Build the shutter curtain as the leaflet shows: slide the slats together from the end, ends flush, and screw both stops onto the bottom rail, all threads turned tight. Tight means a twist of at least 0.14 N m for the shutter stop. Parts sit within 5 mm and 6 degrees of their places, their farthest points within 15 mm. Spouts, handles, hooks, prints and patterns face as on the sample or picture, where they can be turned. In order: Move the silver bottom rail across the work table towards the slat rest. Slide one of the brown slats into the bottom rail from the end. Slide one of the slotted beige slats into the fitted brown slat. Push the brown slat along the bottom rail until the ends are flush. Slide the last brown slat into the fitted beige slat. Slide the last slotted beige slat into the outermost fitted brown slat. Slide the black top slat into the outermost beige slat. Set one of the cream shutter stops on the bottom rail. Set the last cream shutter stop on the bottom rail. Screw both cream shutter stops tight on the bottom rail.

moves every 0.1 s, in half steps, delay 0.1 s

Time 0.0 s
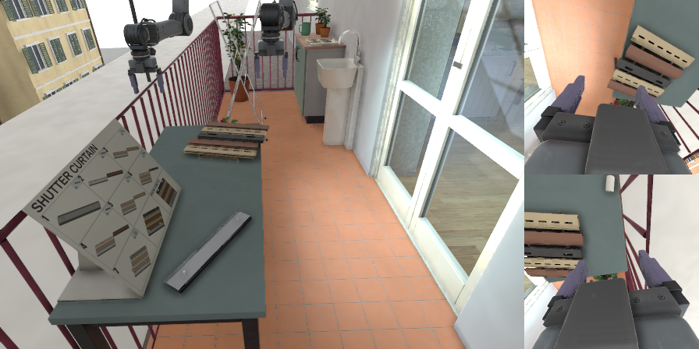C533 R379591557500600500400500498094e401539645 L505578551500600500400500498094e523536639

hold
B501502500
B502509500
B504518499
B507527499
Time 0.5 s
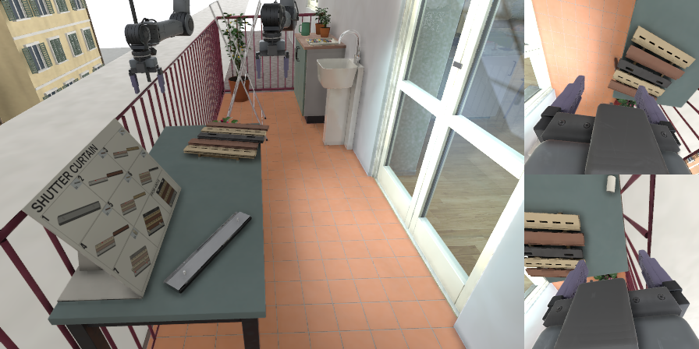C533 R383591556500600500400500498094e405539644 L508578551500600500400500498094e527536638

B510535499
B512542499
B513548498
B514554498
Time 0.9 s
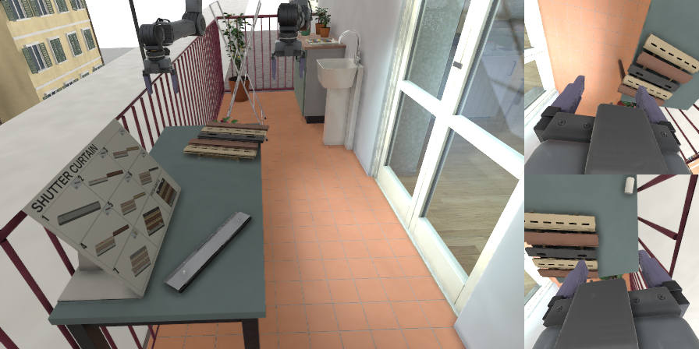C533 R400591552500600500400500499094e423539640 L526578546500600500400500499094e545536633

B515559498
B517563498
B517565498
B518566498
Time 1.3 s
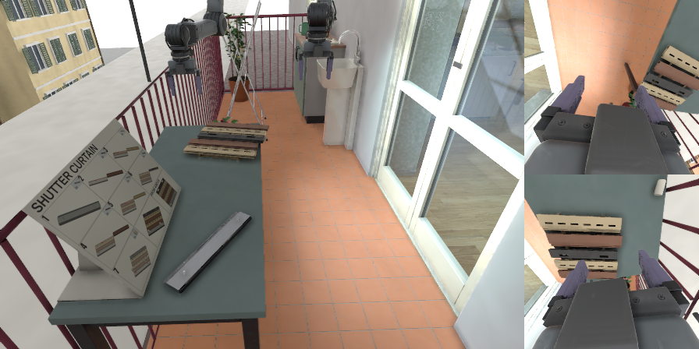C533 R427591545500600500400500499094e450539633 L553578539500600500400500499094e572536626

B518565497
B517564497
B516562498
B515558498
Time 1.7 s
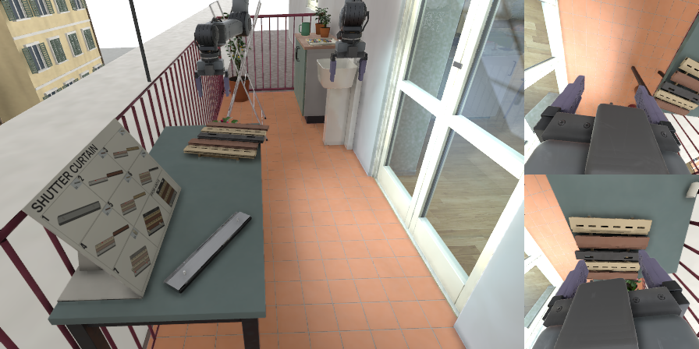C533 R455591539500600500400500500094e478539626 L580578531500600500400500500094e601536618

B514553498
B513548498
B511541499
B509534499
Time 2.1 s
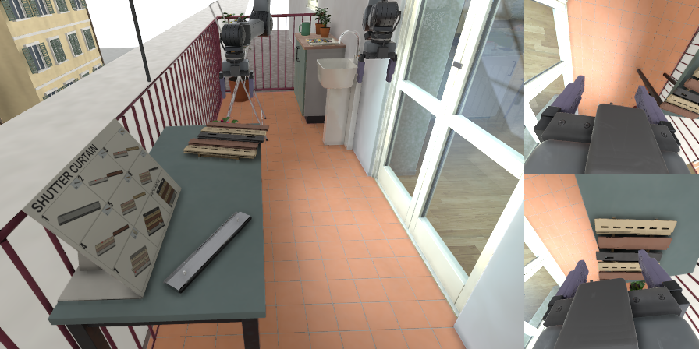C533 R476591533500600500400500500094e500539621 L601578525500600500400500501094e622536612

B507526499
B505518499
B502508500
B503502500
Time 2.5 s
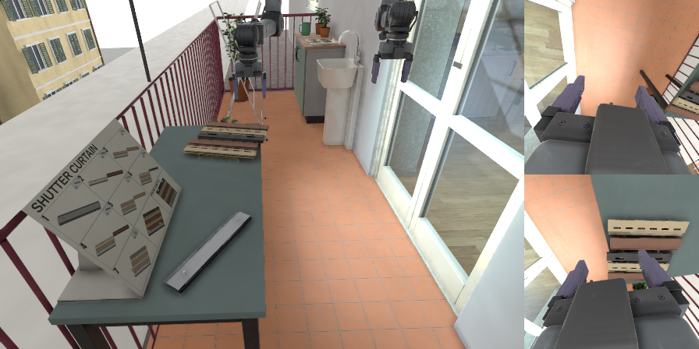C533 R485591531500600500400500501094e508539619 L610578522500600500400500501094e630536610

B508499500
B517500499
B526500499
B535501499
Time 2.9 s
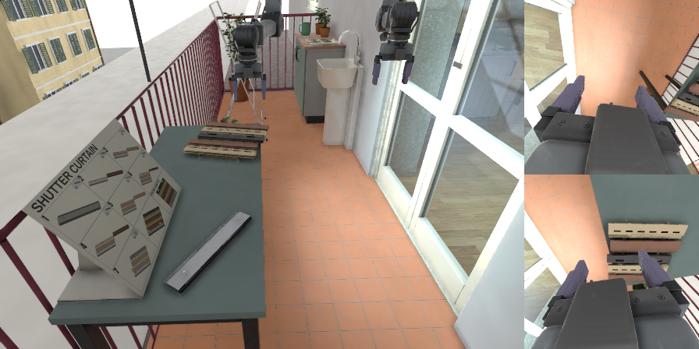C533 R484591525500600500400500501094e508539612 L609578516500600500400500501094e630536603

B542501499
B548501498
B554500498
B559500498
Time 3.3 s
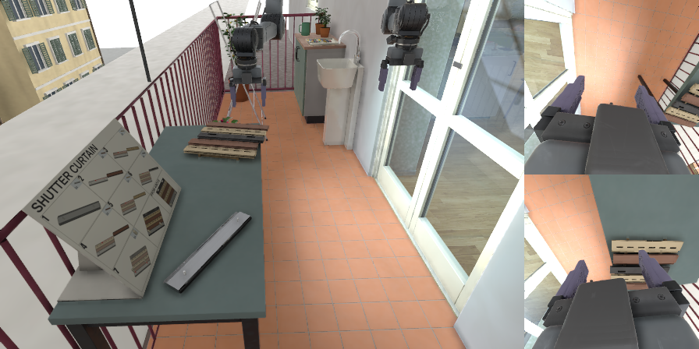C533 R483591505500600500400500501094e508539592 L608578495500600500400500501094e630536582

B563501498
B566501498
B568500498
B569500498
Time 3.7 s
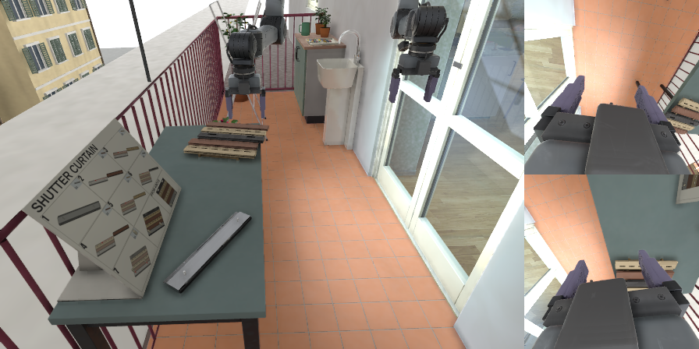C533 R482591476500600500400500502094e507539563 L607578465500600500400500502094e629536553

B569500497
B567501497
B565501498
B561500498
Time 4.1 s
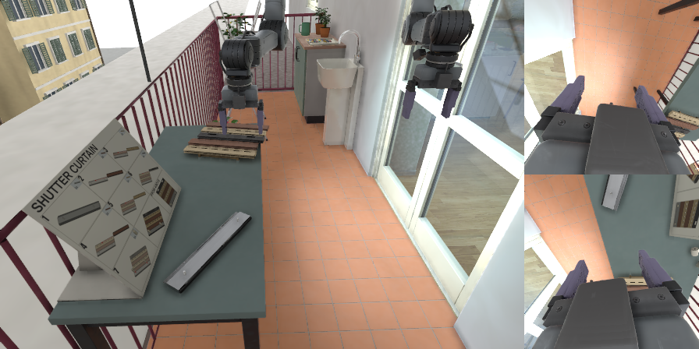C533 R481591446500600500400500503094e506539533 L606578435500600500400500503094e629536522

B557500498
B551500498
B545501499
B539501499
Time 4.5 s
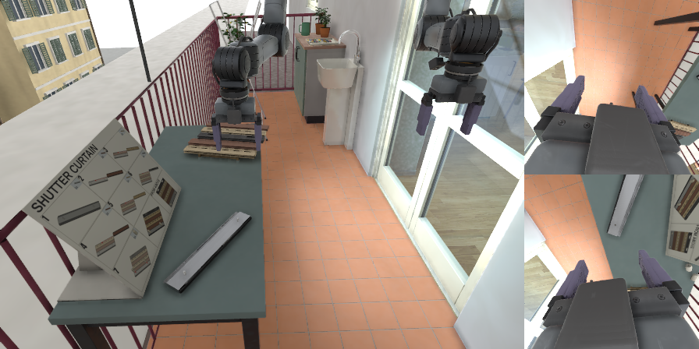C533 R479591424500600500400500503094e506539510 L604578412500600500400500503094e628536499

B531500499
B523500499
B514500499
B506500500
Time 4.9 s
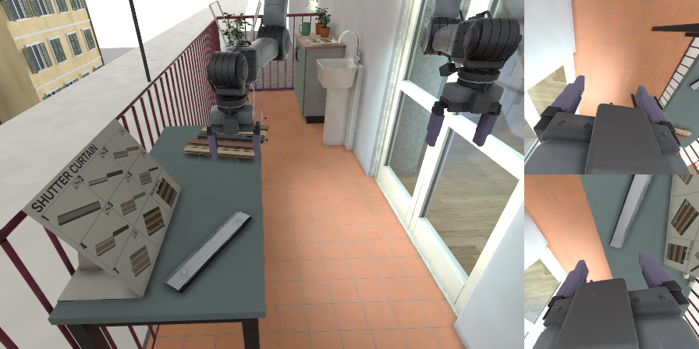C533 R479591413500600500400500504094e505539500 L604578401500600500400500504094e627536487

hold
hold
hold
hold
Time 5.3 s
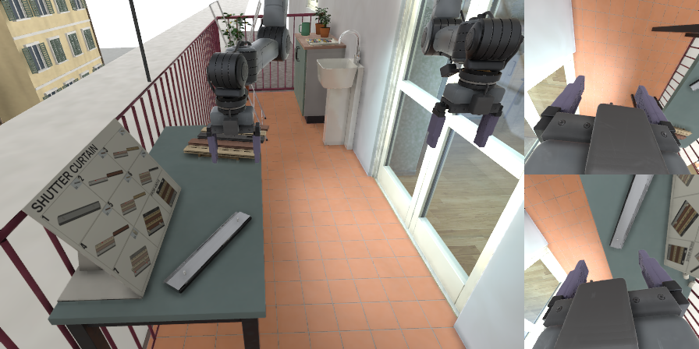C533 R479591413500600500400500504094e505539500 L604578401500600500400500504094e627536487

hold
R500506500e500506500 L500506500e500506500
R500518500e500518500 L500518500e500518500
R500532500e500532500 L500532500e500532500
R500542500e500540500 L500542500e500540500
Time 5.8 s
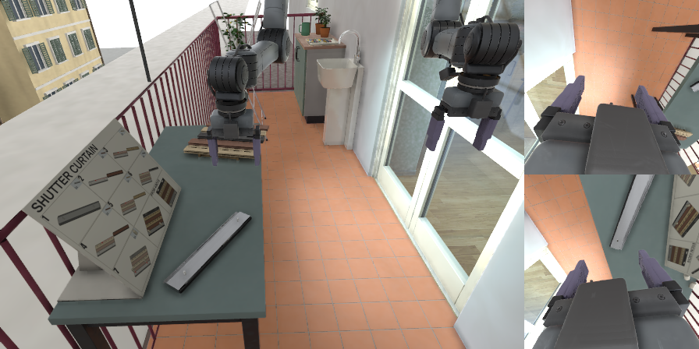C533 R479595413500600500400500503094e505542500 L604582401500600500400500504094e627539487

R500550500e500542500 L500550500e499542502
R500548500e500540500 L500548500e499542502
R500542500e500540500 L500542500e500540500
R500538500e500540500 L500540500e500540500
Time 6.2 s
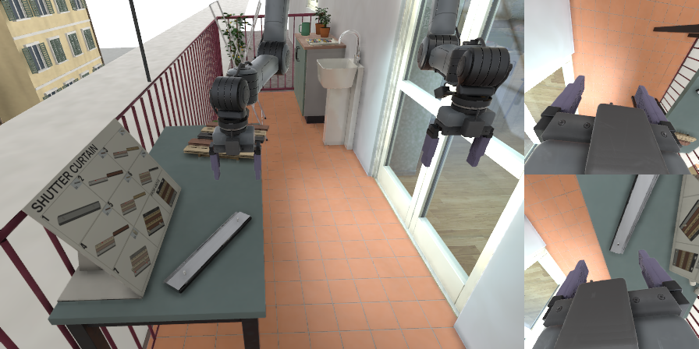C533 R479606413500600500400500504094e505551500 L604592401500600500400500504094e627549488

R500538500e500540500 L500540500e500540500
R500540500e500540500 L500540500e500540500
R500542500e500540500 L500540500e500540500
R500540500e500540500 L500538500e502540501
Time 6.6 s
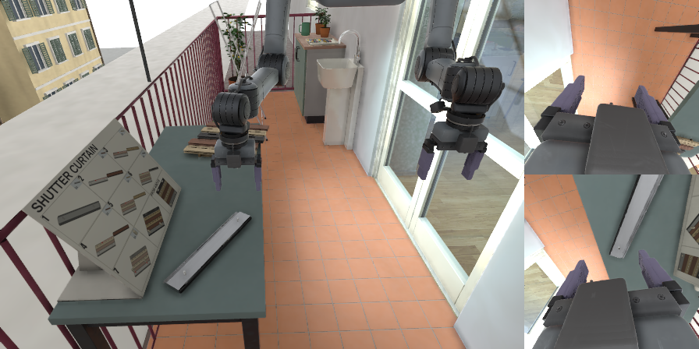C533 R479615413500600500400500503094e505560500 L604601401500600500400500504094e627558488

R500538500e500540500 L500538500e502540501
R500538500e500540500 L500538500e500540500
R500538500e500540500 L500540500e500540500
R500534500e500540500 L500534500e500540500
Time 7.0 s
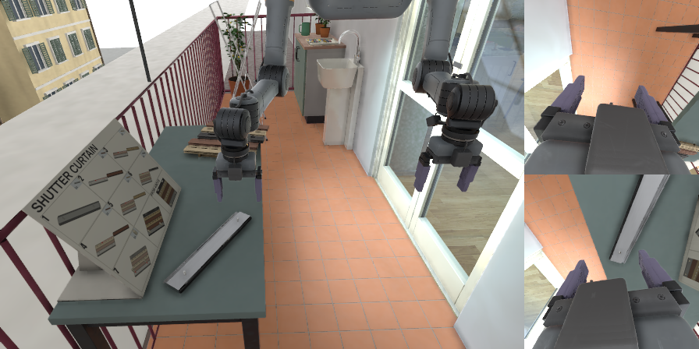C533 R479624413500600500400500503094e505569500 L604610401500600500400500504094e627566488

R500522500e500536500 L500522500e501536498
R500508500 L500508500
hold
hold
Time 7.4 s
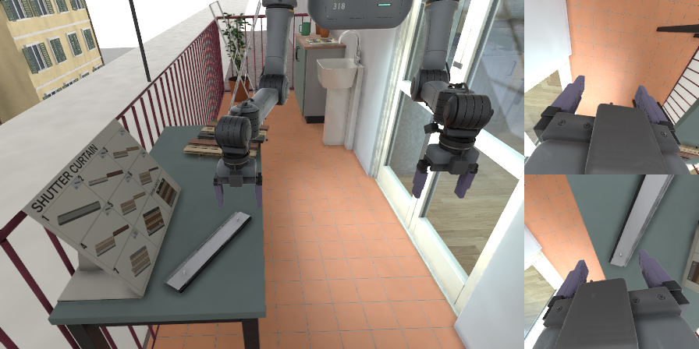C533 R479626413500600500400500503094e505574500 L604613401500600500400500504094e627571487

hold
R500502500
hold
B499494500
B498488501
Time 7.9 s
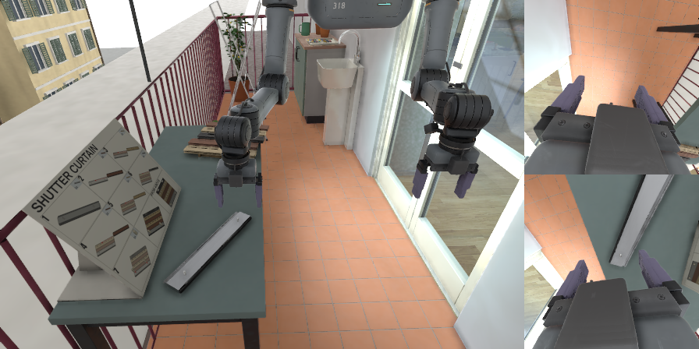C533 R479626413500600500400500504094e505574500 L604613401500600500400500504094e627571487

B498487501
hold
hold
hold
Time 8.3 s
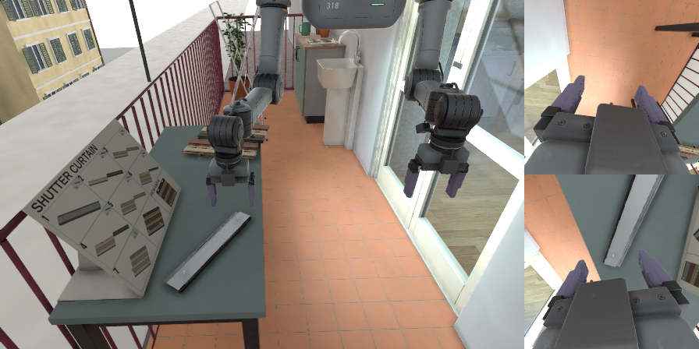C533 R474626414500600500400500503094e501574500 L599613402500600500400500504094e623571488

hold
hold
hold
hold
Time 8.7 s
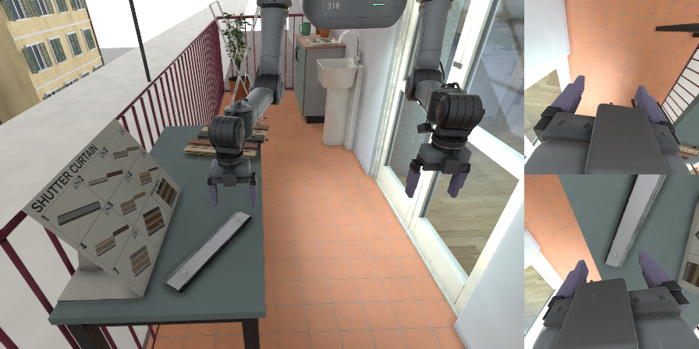C533 R475626414500600500400500503094e501574500 L600613402500600500400500503094e623571488

R494506494500506500479 L501510494
R485512489500512500500 L503522483
R476520482500520500500 L504536468
R469528473500528500500 L506550457
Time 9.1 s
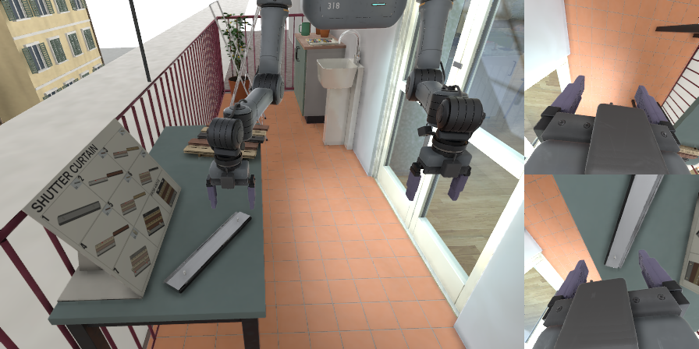C533 R473628412500600500400500510087e500573497 L600616399500600500400500504094e623570485

R462532470500534500500 L508562449
R459534468500536500500 L508568445
R459536468500536500500 L506566448
R463536468499534502500 L506558453
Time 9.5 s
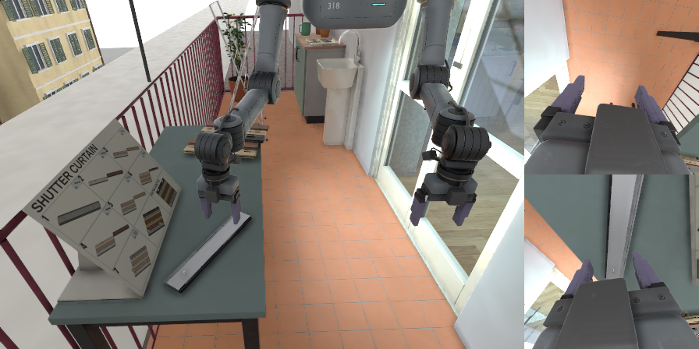C533 R465636405500600501406500535073e496568487 L602630388500600501400500503094e621563474

R470542476499528502500 L505542466
R479548484500520500500 L503526479
R491544492500510500500 L502512492
R497534498
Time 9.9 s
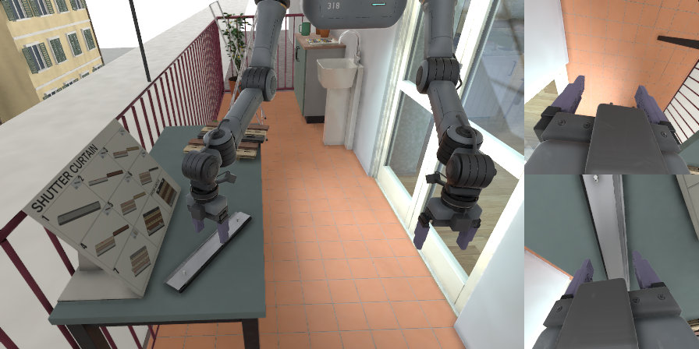C533 R459645400500600501415500552073e493562478 L603639381500600500400500503094e620557466

R499520502
R500508500
R499500497
hold
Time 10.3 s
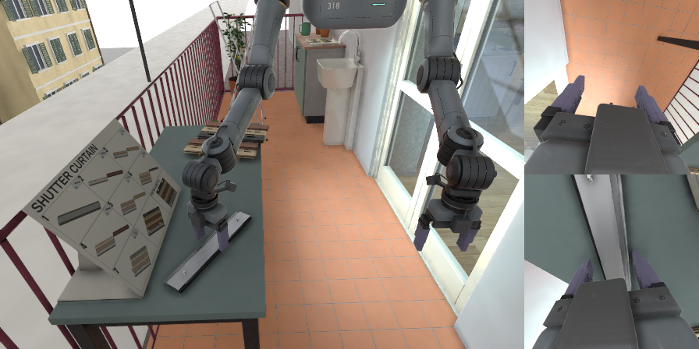C533 R459649400500600500415500553073e492561477 L603639381500600500400500503094e620557466

hold
hold
hold
R499510502
R496520503
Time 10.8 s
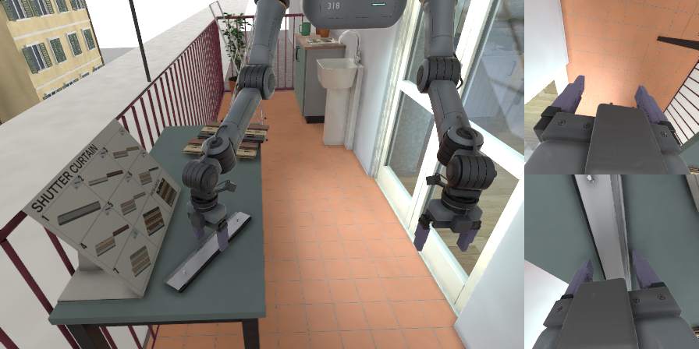C533 R459649400500600500415500552073e492561477 L603638381500600500400500503094e620557466

R496526503
R498528499
R500518500
hold
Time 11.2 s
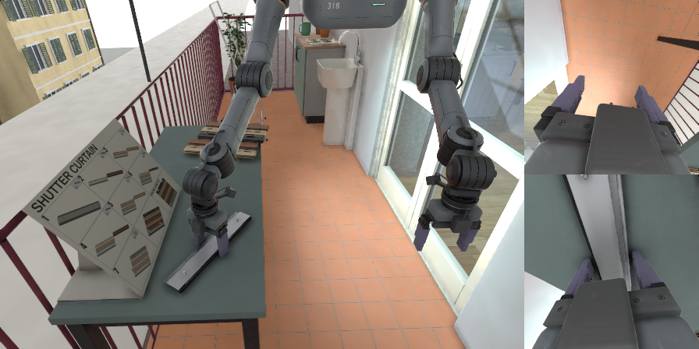C533 R458655400500600500415500552073e490558474 L603638381500600500400500503094e620557466

hold
hold
R503500499498500499460
R502500501498500499460
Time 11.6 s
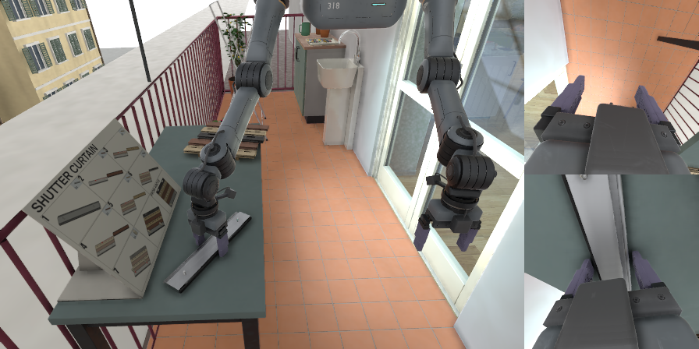C533 R458655400500600500415500552073e491559474 L603638381500600500400500503094e620557466

R500502500500500500460
R500500500
hold
R500500500500500500460
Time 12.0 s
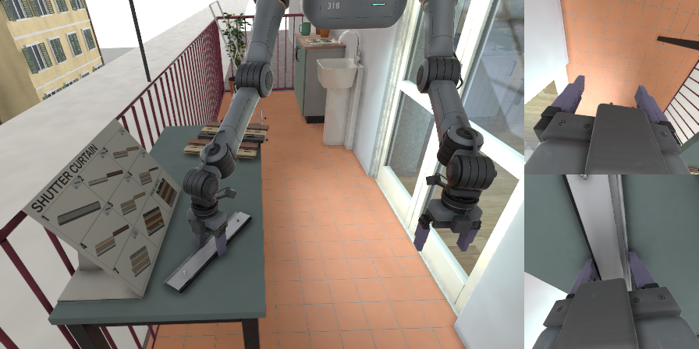C533 R458655401500600500415500552061e491559474 L603638381500600500400500503094e620557466

R500498500500500500490
R500484500500500500490
R500468500500500500490
R499450497
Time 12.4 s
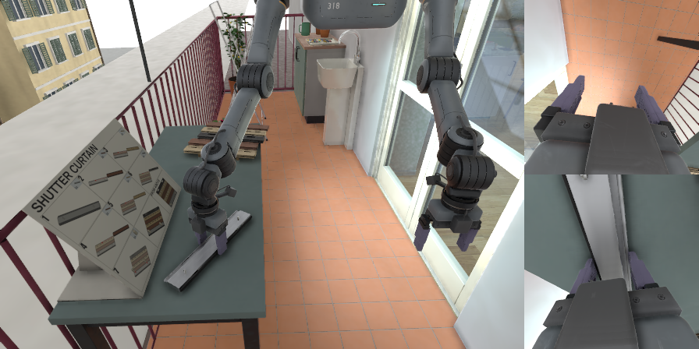C533 R458652401500600500415500552061e492561477 L603639382500600500400500503094e620557466

R499440502500502500500
R502448522500510500500
R507464545500518500500
R513482571500528500500
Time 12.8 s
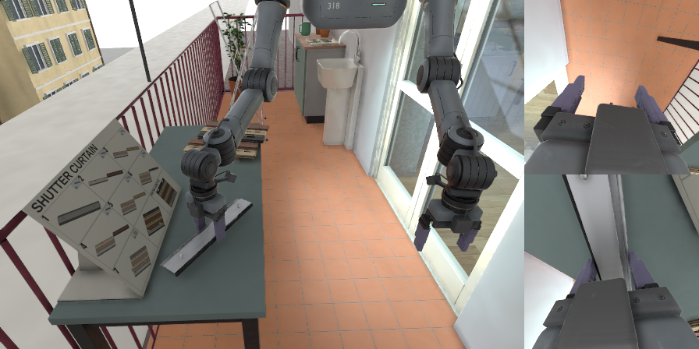C533 R459642406500600500419500559061e496567486 L603638381500600500400500503094e620557466

R516492587500534500500
R517498592500536500500
R515498591500538500500
R515498591500538500500
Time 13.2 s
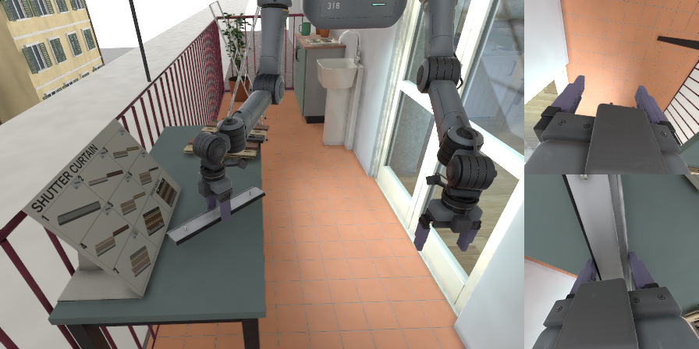C533 R463641426500600499438501579061e503575506 L603639382500600500400500503094e620557466

R516498594503538499500
R516498594503538499500
R515502591500536500500
R514522581500532500500
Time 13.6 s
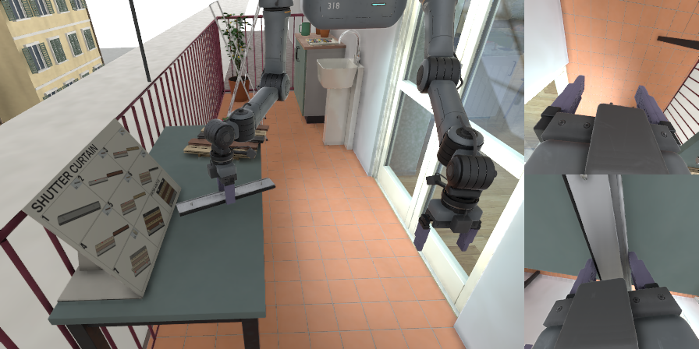C533 R466641447500600500464500593061e509578524 L603639381500600500400500503094e620557466

R511544566500526500500
R506550535500514500500
R503544511 L499500497
R499530497
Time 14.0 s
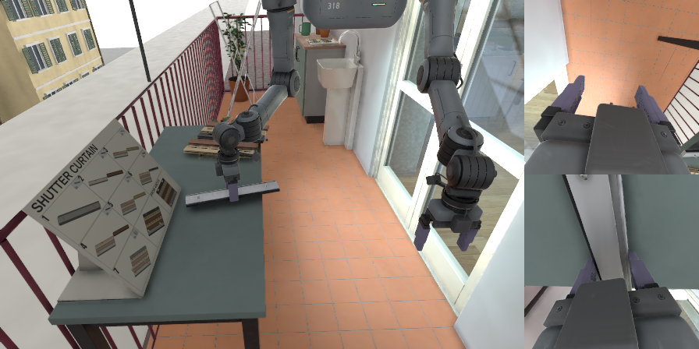C533 R468652456500600500476500597061e518577527 L603639382500600500400500503094e620557466

R498518499
R500506500
hold
hold
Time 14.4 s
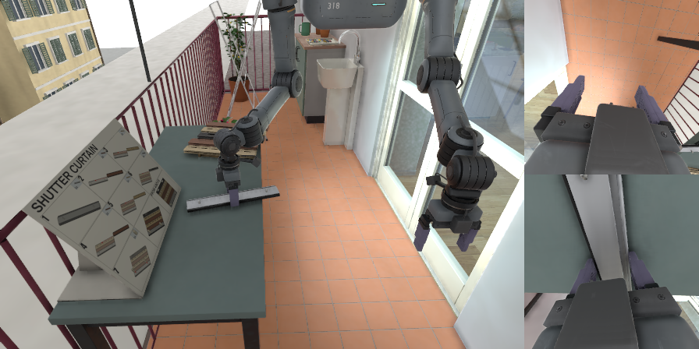C533 R468655456500600500475500597061e518577526 L603639381500600500400500503094e620557466

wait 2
R498498499
R497496498
hold
R498496499
hold
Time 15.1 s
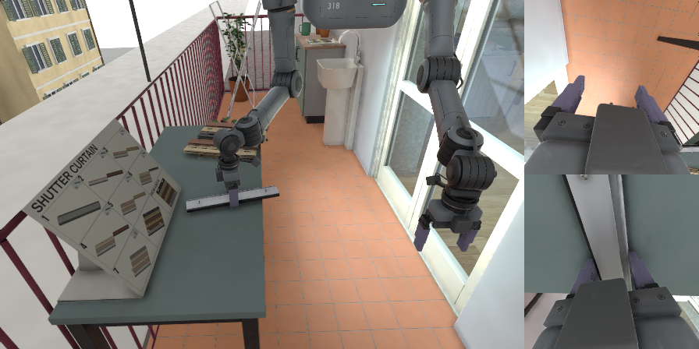C533 R468655456500600500475500597061e518577525 L603639381500600500400500503094e620557466

hold
R500500500500500500510
hold
hold
hold
